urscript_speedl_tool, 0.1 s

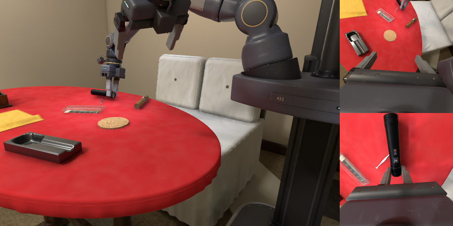R -256 238 978, -9 98 -20, 44 22 87, 28. L -49 18 494, -26 73 64, 85 -14 51, 110. Camera 267, 1 32 95, 100 -2 0

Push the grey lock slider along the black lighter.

speedl(in_tool([-0.063, -0.071, -0.163, 0.02, -0.08, -0.16]), a=5) # right
rq_move(252) # right
speedl(in_tool([0.000, 0.000, 0.000, 0.00, 0.00, 0.00]), a=5) # left
rq_move(0) # left
